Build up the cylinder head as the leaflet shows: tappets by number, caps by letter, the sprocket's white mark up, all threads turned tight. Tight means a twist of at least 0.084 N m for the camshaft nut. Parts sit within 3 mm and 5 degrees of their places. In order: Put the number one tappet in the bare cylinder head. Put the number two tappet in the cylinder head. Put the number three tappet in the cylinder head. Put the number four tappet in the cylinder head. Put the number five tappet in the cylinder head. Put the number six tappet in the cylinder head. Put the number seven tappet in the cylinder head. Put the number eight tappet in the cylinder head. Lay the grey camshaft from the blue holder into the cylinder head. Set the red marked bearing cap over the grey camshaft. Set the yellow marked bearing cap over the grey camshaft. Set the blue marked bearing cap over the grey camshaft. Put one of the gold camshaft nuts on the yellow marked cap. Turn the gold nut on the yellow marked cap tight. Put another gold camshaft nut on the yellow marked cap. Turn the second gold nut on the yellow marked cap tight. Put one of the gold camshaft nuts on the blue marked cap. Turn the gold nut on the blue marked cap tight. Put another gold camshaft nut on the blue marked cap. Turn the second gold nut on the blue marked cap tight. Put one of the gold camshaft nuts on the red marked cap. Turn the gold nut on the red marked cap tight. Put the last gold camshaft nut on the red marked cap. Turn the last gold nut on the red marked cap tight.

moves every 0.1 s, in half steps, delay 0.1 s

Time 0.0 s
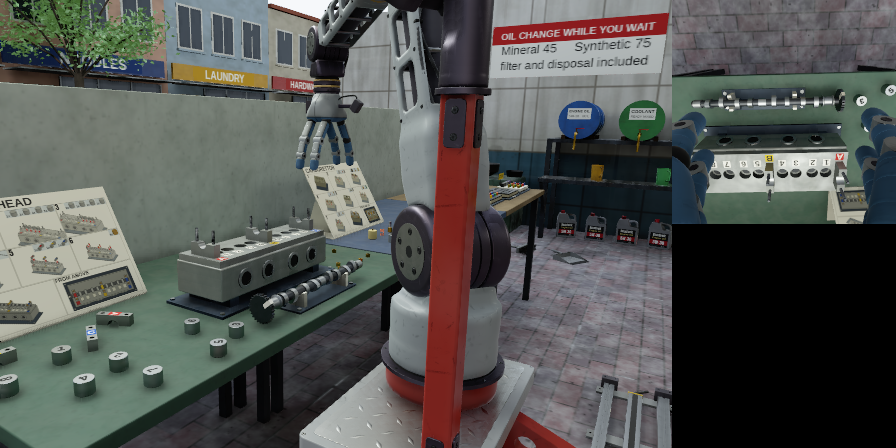C512 R494523535500600500446500416126t518426647i518574647m482574647r482426647e528442447

hold
B500495500
B500483500
B500466500
B500451500
B500443500
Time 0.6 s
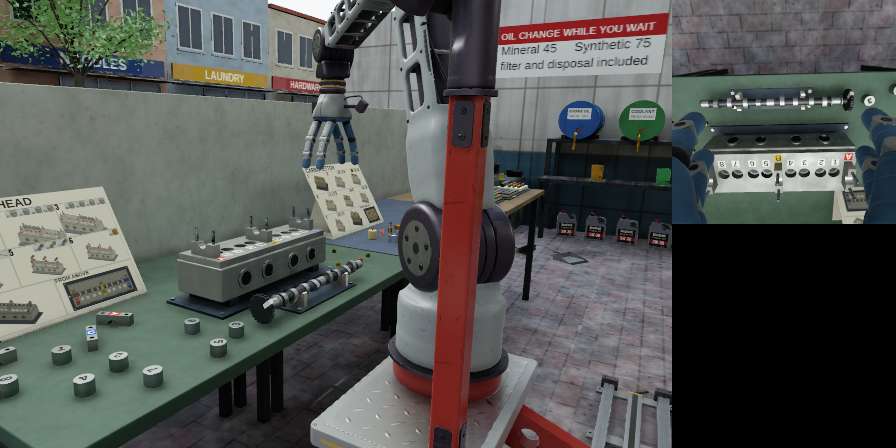C512 R500523544500600501446500416126t518426647i518574647m482574647r482426647e534442457

B500441500
B500446500
B500457500
B500474500
hold
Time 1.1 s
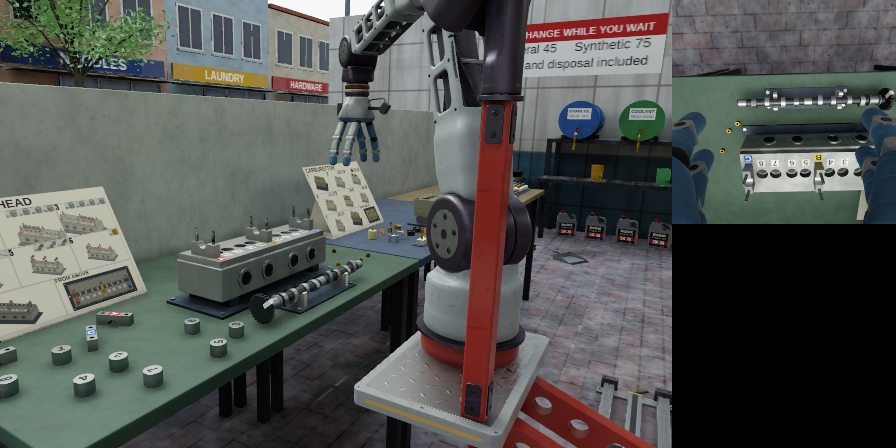C512 R514523565500600500446500416126t518426647i518574647m482574647r482426647e547442477

hold
hold
hold
hold
hold
R487502491500504500500
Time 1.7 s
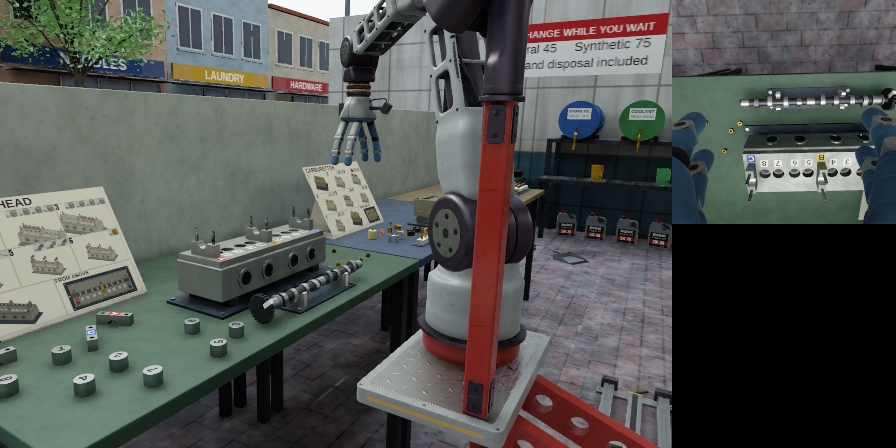C512 R513523564500600500446500416126t518426647i518574647m482574647r482426647e547442477

R472506479500510500500t500502500i500499500m500499500r500501500
R450516463500516500500t500505500i500495500m500495500r500505500
R433528453500522500500t500508500i500492500m500492500r500508500
R415540439500528500500t500510500i500490500m500490500r500510500
R404546432500532500500t500510500i500490500m500490500r500510500
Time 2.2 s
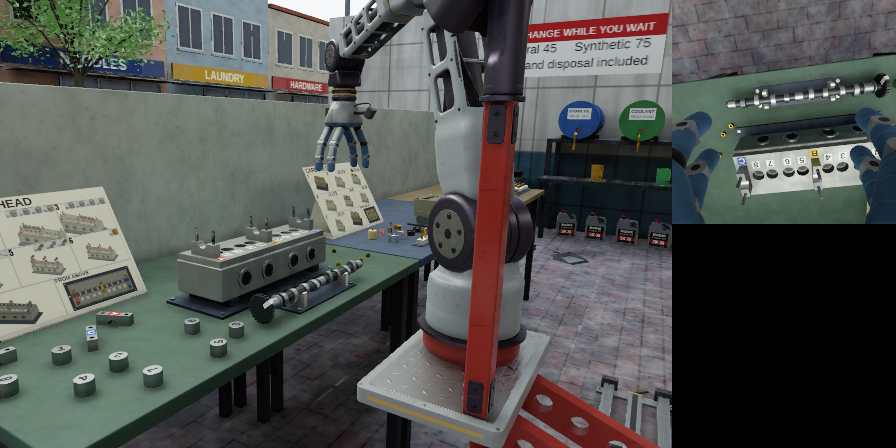C512 R500528555500600501434501425115t518434647i518565647m482565647r482434647e544441474

R400550426500534500500t500508500i500489500m500489500r500511500
R398554427500534500500t500506500i500489500m500489500r500511500
R398554427500534502500t500505500i500489500m500489500r500511500
R398554428498534502500t500506500i500489500m500489500r500511500
R400554428498534502500t500507500i500489500m500489500r500511500
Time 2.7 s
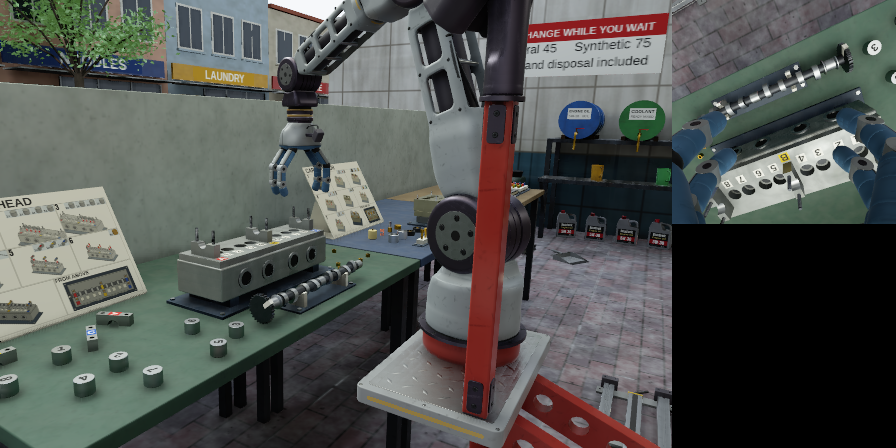C512 R474541536500600501415501448088t518446647i518549647m482549647r482451647e535443473

R398554428500534500500t500508500i500489500m500489500r500511500
R398552427500534500500t500508500i500489500m500489500r500511500
R398552427500536502500t500508500i500489500m500489500r500511500
R400552428500536502500t500508500i500495500m500495500r500506500
R400554428498534502500t500508500i500495500m500495500r500505500
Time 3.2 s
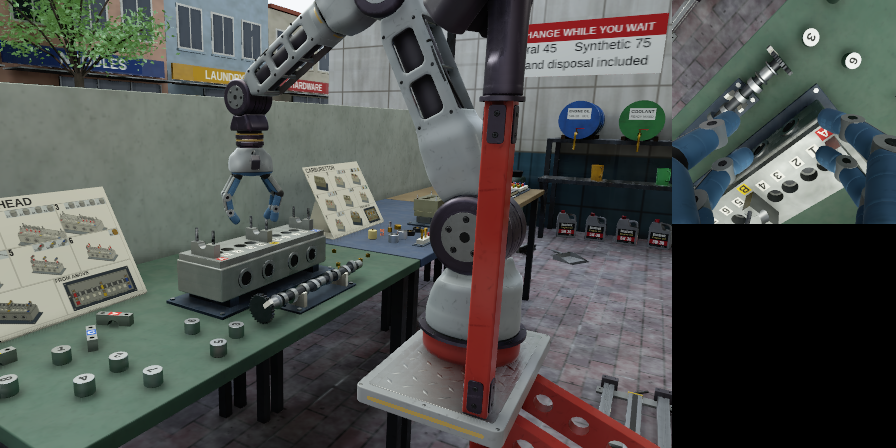C512 R449555518501600501403501475060t518458647i518534647m482534647r482466647e519448473

R398554428498534502500t500509500i500496500m500496500r500504500
R398554427500534502500t500503499i500498499m500498499r500502499
R396552427500534500500t500507498i500488497m500488497r500513497
R398552428500534500500t500502500i500498500m500498500r500501500
R398552428500534502500t500504500
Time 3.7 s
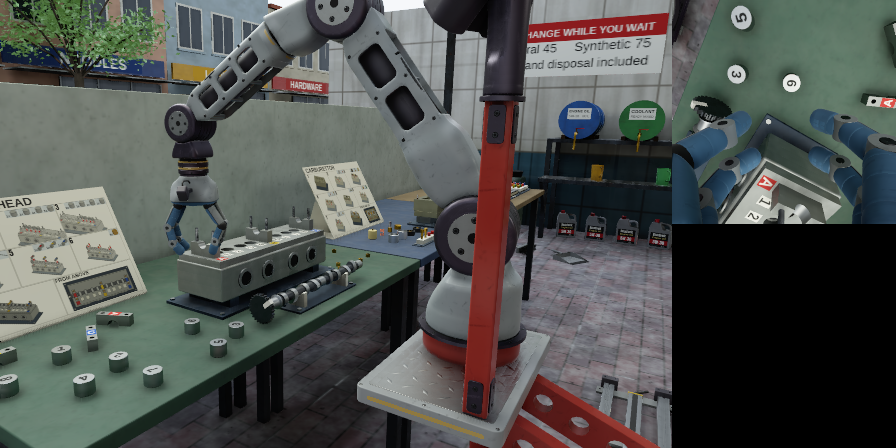C512 R423568499501600500400501505042t518468646i518526645m482526645r482475645e499458471

R398554427500534502500t500505499i500495499m500495499r500504499
R398554427498534502500t500502500i500502500m500502500r500498500
R398554428498534502500
R398554428500534502500t500499501
R400556428500534502500
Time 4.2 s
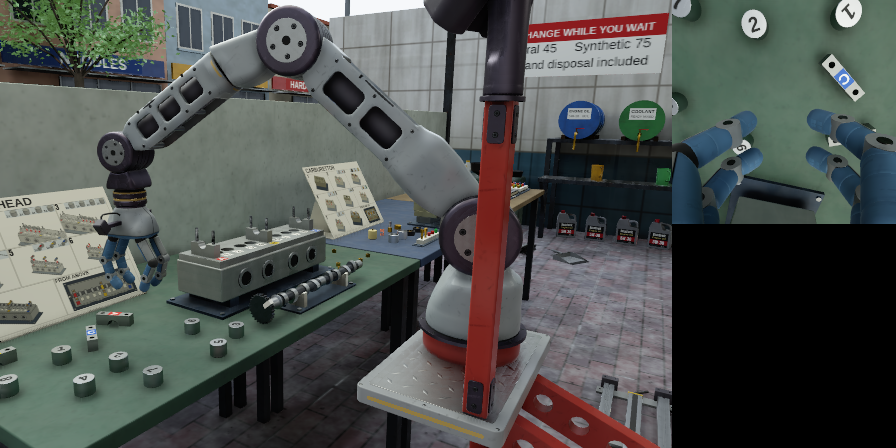C512 R397582481501600500406501534043t518470646i518529646m482529646r482471646e479475465

R406554434500532502500
R417552442500528502500
R437548456500520500500
R459540470500514500500
R478522486
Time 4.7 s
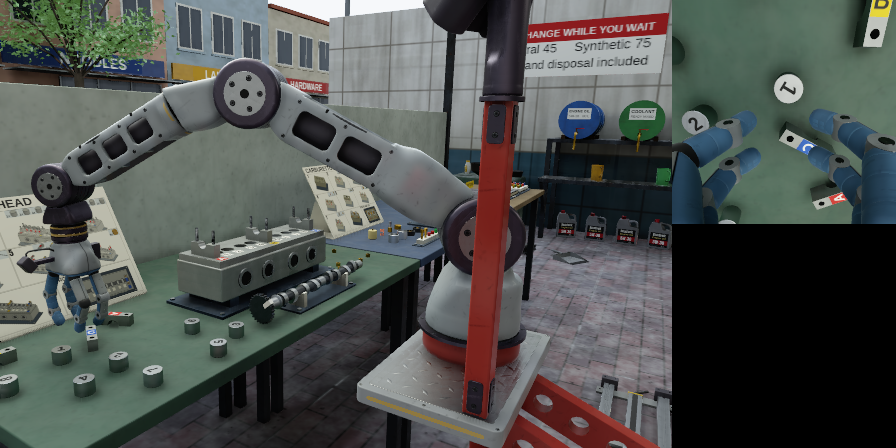C512 R379594468501600500415501553043t518470646i518529646m482529646r482471646e465494459

hold
hold
R500500500
hold
R500512496
R497532492
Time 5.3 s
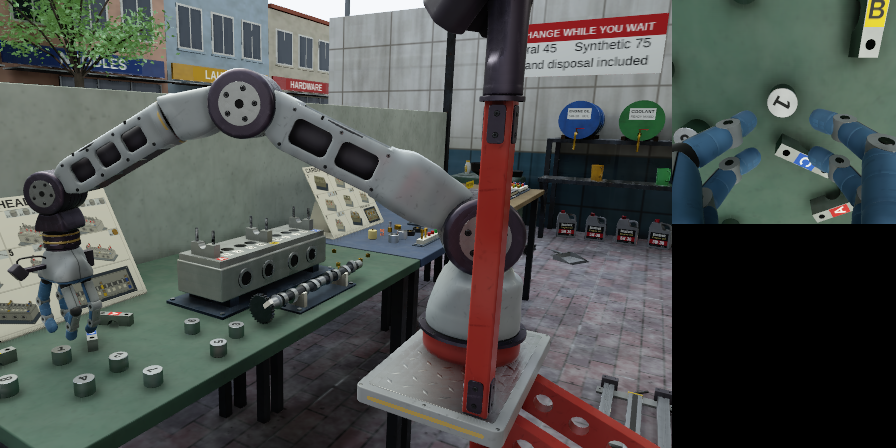C512 R378596467500600500416500554043t518470646i518529646m482529646r482470646e464495458

R497546490t500503500i500497500m500497500r500503500
R497544494t500507500i500494500m500494500r500507500
R500530498t500510500i500490500m500490500r500510500
R500516500i500493500m500493500r500507500
Rt500504499i500493499m500493499r500506499
